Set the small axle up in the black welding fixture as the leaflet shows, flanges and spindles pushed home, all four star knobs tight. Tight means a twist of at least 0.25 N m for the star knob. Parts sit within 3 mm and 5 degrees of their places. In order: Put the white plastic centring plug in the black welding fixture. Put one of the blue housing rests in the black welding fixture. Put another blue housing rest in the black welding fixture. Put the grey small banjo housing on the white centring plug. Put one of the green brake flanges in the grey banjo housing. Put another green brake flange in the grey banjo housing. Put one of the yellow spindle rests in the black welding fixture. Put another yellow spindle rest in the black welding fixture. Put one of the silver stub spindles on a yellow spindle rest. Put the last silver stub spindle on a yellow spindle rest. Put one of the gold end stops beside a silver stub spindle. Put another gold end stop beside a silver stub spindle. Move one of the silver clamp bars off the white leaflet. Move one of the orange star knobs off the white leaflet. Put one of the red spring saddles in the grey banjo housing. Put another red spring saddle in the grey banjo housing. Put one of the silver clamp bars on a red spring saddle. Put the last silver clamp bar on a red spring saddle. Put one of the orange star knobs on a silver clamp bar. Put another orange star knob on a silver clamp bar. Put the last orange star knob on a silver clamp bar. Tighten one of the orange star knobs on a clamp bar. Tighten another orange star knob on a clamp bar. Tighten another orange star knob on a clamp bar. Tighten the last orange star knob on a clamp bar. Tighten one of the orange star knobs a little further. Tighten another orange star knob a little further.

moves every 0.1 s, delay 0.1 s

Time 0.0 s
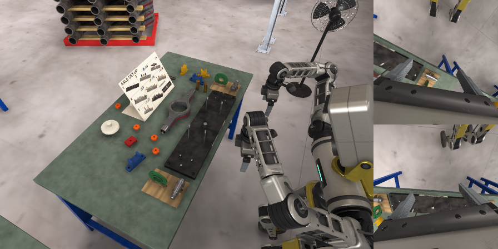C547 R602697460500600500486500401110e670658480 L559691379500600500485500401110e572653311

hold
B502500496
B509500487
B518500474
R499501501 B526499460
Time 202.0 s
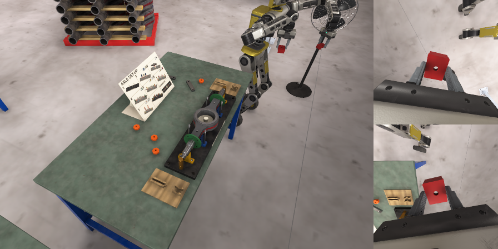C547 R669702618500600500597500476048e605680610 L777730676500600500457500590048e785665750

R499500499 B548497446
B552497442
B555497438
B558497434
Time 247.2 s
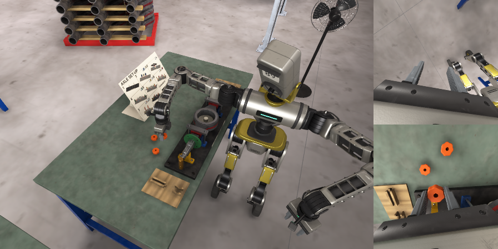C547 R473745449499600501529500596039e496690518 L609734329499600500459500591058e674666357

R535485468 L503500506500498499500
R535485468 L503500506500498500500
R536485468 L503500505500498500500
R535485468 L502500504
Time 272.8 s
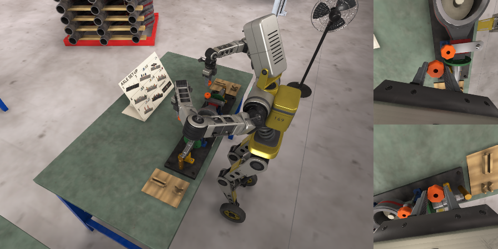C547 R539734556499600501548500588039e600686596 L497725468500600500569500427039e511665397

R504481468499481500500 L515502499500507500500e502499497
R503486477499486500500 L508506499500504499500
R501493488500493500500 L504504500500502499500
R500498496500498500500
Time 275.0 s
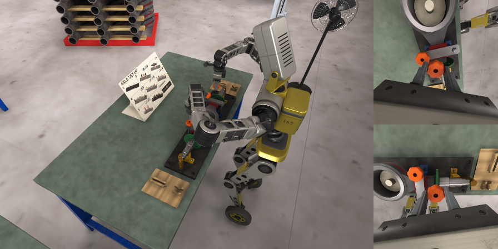C547 R550727538500600500522500597039e602682588 L513727462500600500562500422039e522665390

hold
R501500498500490500500 L502500500500490500500
R502500495500479500500 L505499499500479500500
R503501492500468500500 L507499498500468500500
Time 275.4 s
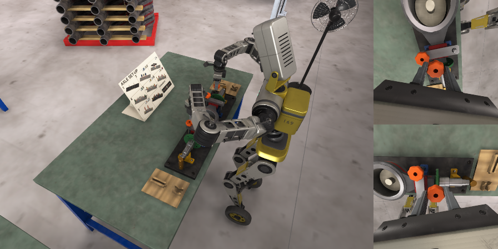C547 R550727538499600500516500599039e602682588 L514727462500600500567500426039e522665390

R504502490500460500500 L509499498500459500500
R504501490500456500500 L510499498500455500500e504492497
R505501489500454500500 L510499497500454500500e505491497
R505502489500454500500 L510499497500453500500e504493497
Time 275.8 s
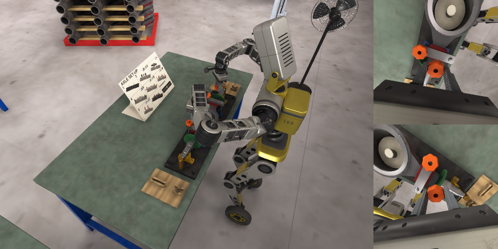C547 R552727534500600500460500592039e600683587 L518726461500600500597500474039e523663389

R504502490500455500500 L510500498500453500500e503494498
R504501490500454500500 L510501498500454500500e503494498
R505502489500454500500 L510501498500454500500e504494498
R505502489500454500500 L510501498500453500500e504494498
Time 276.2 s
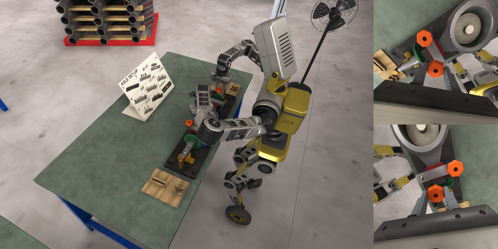C547 R554728529500600500407500536039e597685586 L523726460500600500586500551039e525660388

R505502490500454500500 L510502498500453500500e503494499
R504503490500454500500 L510504498500454499500e503494499
R504503490501455500500 L508504498500454500500
R504503490501455500500 L507506498500453500500
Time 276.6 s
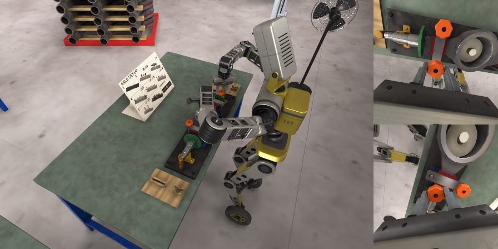C547 R556729525500600500403500476039e595686585 L526727459500600500540500592039e526658388

R504504490500454500500 L506507498500453500500
R504506491500454500500e495502497 L505509498500454499500
R504506492500457500500 L504509500500456500500e497503501
R502508494500466500500 L502509500500466500500
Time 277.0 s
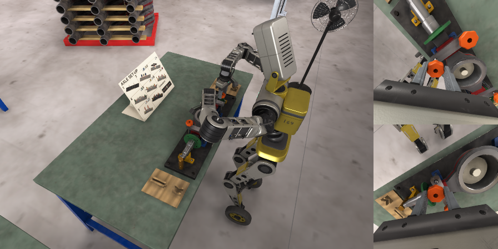C547 R558731521500600500441500419039e592688583 L529730458500600500470500595039e527656388

R501509497500477500500 L501509500500478500500
R500506499500489500500 L500506500500489500500
R500502500500497500500 L500502500500496500500
hold
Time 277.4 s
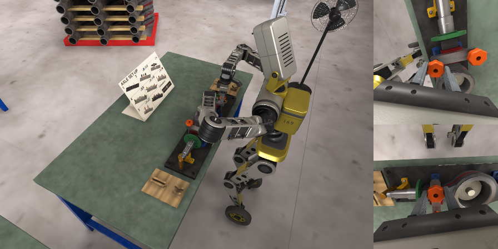C547 R559734519499600500475500403039e592690582 L530734458500600500438500578039e526658389

R500499500500500500500
R500500501
R500502501 L499502500
R501505500 L499504500
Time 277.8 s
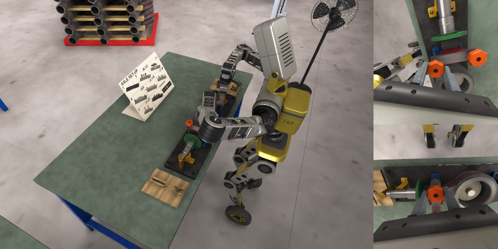C547 R559734519499600500475500403039e592690582 L530734458500600500437500578039e526658389

R501505500 L499505500500500499500
R500505500 L500506500
R500506500 L500506500
R500506500 L500505500
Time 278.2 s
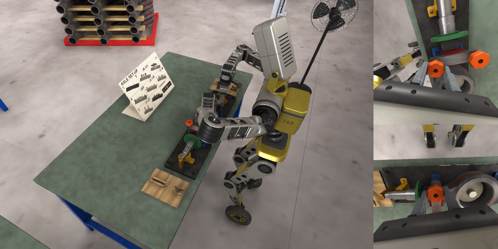C547 R559737519499600500475500403039e592691582 L529737458501600500437500578039e525659389

L500503500
R500501500
L500500500
hold
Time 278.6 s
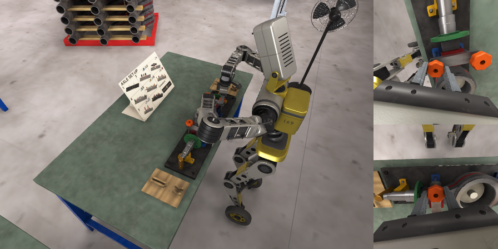C547 R559738519499600500475500403039e592692582 L529738458501600500437500578039e525660390

hold
R500499500501505500500 L500500500500506500500
R500499500501513500500 L500500500500514500500
R500500500500526500500 L500500500500527500500
R500500500500537500500 L500500500501542501500
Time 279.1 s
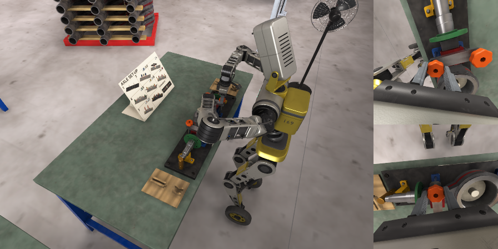C547 R559738519499600500466500406039e592692582 L529738458501600500445500584039e524660389

R500500500500543500500 L500500500501549501500e500503498
R500500500500545500500 L500500500501551500500
R500500500500545500500 L500500500501552500500
R500500500500545499500 L500500500501552500500e499505497
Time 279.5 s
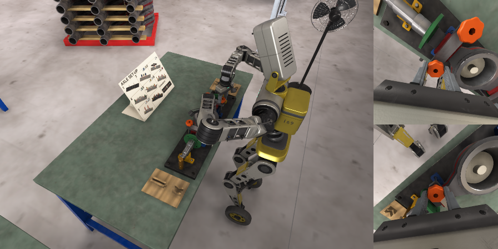C547 R559738519499600500418500443039e592692582 L529738458501600500512500599039e524662389

R501500500500545499500 L500500500502552500500
R501500500499545500500 L500500500502552500500
R501500500499545500500e502497502 L500500499502551500500e501504496
R501500500499545499500 L500500499502551500500
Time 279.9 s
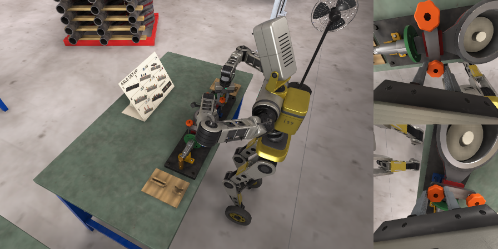C547 R559738519499600500400499508039e592693582 L529738458501600500579500561039e523664389

R501500500499545499500 L500500499501552499500
R501500500499545500500 L500500499501552499500
R501500500499546500500 L500500499501551499500e500504497
R501500500499546500500 L500500499501551499500
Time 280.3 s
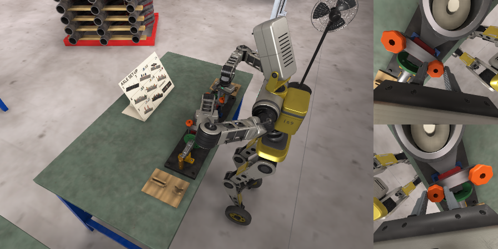C547 R559738519500600500428500569039e592692582 L529738458501600500599500487039e523666388

R501500500499545500500 L500500499501552499500
R501500500499545500500 L500500499501552500500e500504498
R501500500498545500500 L500500499501551500500
R501500500498545500500 L500500499501552500500
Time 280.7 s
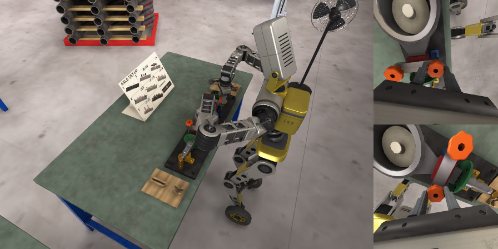C547 R559738519500600500489500599039e592692582 L530738458501600501561500421039e522668388

R501500500498545500500 L500500499501552500500e501501499
R501500500498545500500e503498502 L500500499501551500500
R501500500498545500500 L499500500501551500500
R501500500498545500500 L499500500501552500500
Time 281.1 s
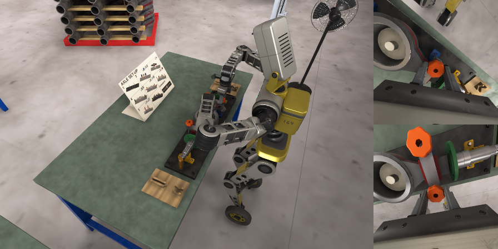C547 R559738519499600500561500579039e592691583 L530738458501600500478500402039e522669388

R501500499498545501500 L500500500501552500500
R501500499499545501500 L500500500502552500500e501501497
R500500499499545501500 L500500500502552500500
R500500500499544501500 L500500500502551499500
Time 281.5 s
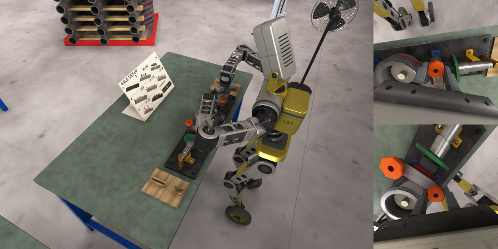C547 R559738519500600500597500522039e592691582 L529738458501600499415500447039e522670388

R500499500499526501500 L500500500502530499500
R500500500499500501511 L500500500501501499511
R500500499499476501500 L500500500500477499500
R500500499499459501500 L500500500500460499500e501497500
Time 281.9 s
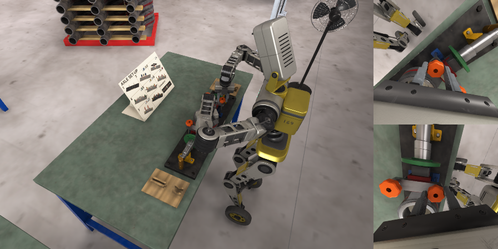C547 R559738519499600500600501495051e592691583 L529738458500600500403500477051e522671387

R500500500500451501500 L500500500500453500500
R500500500500450501500 L500500500500452500500
R500500500500450500500 L501500500500452499500e501496500
R500500500501450500500 L500500500500451499500
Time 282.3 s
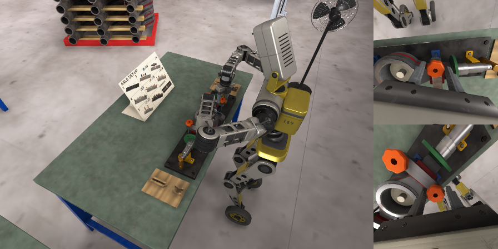C547 R559738519499600499580502559050e593692583 L529738458501600500437501422050e522671387

R500500500501450500500 L500500500500451500500
R500500500500450500500 L500501500499452500500e500498501
R500500500500450500500 L500500500499452500500
R501500500500450501500 L500499501500451500500e502494500
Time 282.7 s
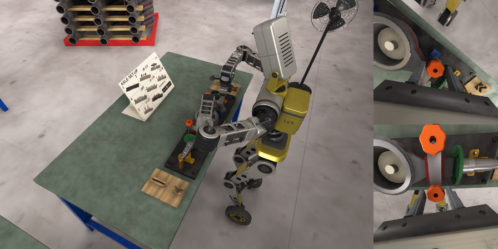C547 R559738519500600499517501599050e592692583 L529738458501600500506500400050e522669387

R500500500500450501500e501497501 L500500500500451500500
R500499500500450500500 L500500500499452500500
R500499500500450500500 L500500500500452500500
R500500500500449500500 L500500500500451500500
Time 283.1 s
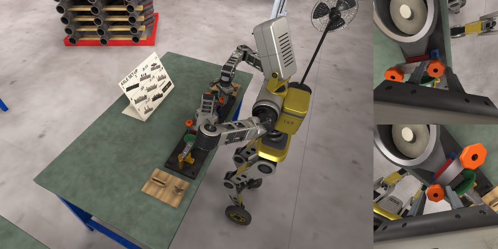C547 R559738519500600499444501583050e593692583 L529738458501600500572499431050e523667388

R500500500501449501500 L500500500500451499500e501497501
R500500500501450501500 L500500500499452499500
R500501500500450500500 L500500500499452500500
R500500500500450500500 L500500500500452500500e502495501
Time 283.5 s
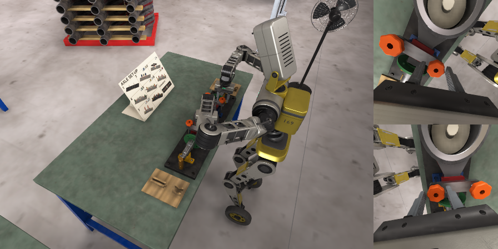C547 R559738519500600500402500520050e592692583 L529738458502600501600498498050e523666388

R500500500500450500500 L500500500500451500500
R500500500501450500500 L500500500499451500500
R500500500501450500500 L500500500499452500500e501494502
R500500501500450500500 L500500500500452500500
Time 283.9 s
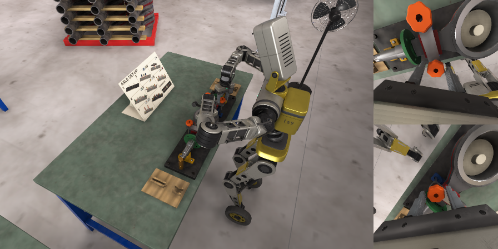C547 R559738519500600500415500447050e592692582 L529738458501600501575499566050e523665388

R500500500500450500500 L500499500500452500500
R500500500500450500500e501497501 L500500500499451499500e501495502
R500500500500450500500 L500500500499451499500
R500500500500451501500 L500500500499452500500
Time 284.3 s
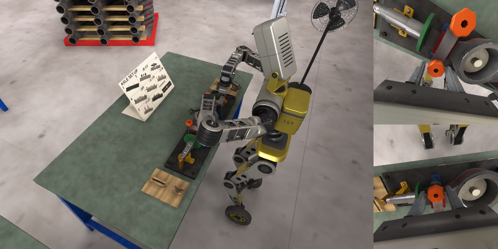C547 R559738519499600500476500403050e592692582 L529738458501600501511499599050e524662389

R500500500500465501500 L500500500500466500500
R500500500501485500500 L500500500500486500500
hold
hold
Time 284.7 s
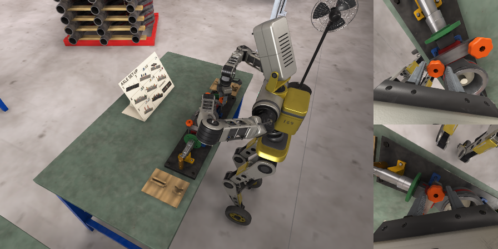C547 R559738519499600500526500403050e592692583 L529738458501600500463500593050e524662389

R500500500500508500460 L500500500500508500460
R500500500499518500460 L500500500500518500460e500499500
R500500500499532500460 L500500500500531500460
R500500500500544500500 L500500500501543500490
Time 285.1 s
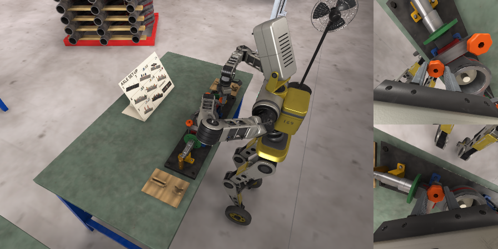C547 R559738519499600500513500401039e592692583 L529738458501600500475500597040e524661389

R500500500499549500500 L500500500501548500490e499504498
R500500500499550501500 L500500500501549500490
R500500500499550501500 L500500500501549500500
R500500500499551501500 L500500500501549500500
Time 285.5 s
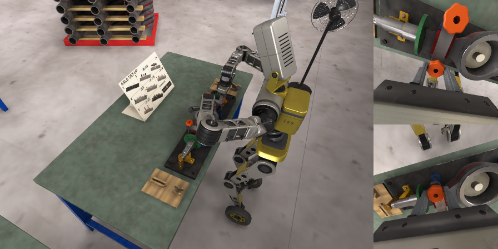C547 R559738519499600501446500416039e592692582 L529738458501600500543500590040e523663389

R500500500499551501500e502498501 L500500500501549500500e500503497
R500500500499550501500 L500500500501548500500
R500500501499550501500 L500500500501548500500
R500500501499550501500 L500500500501549500500e500504497
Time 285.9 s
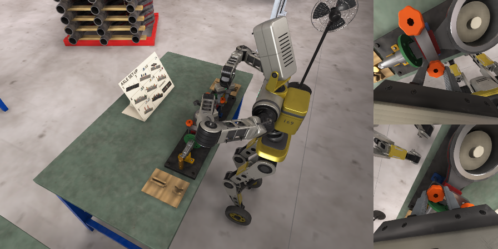C547 R559738519499600501403500477039e592692582 L529738458501600500593500538040e523665389

R500500501499551502500 L500500500501549500500
R500500501499551502500 L500500499501549500500
R500500501499550502500 L500500499501549500500e501502498
R501500501500550501500 L500500499500549500500
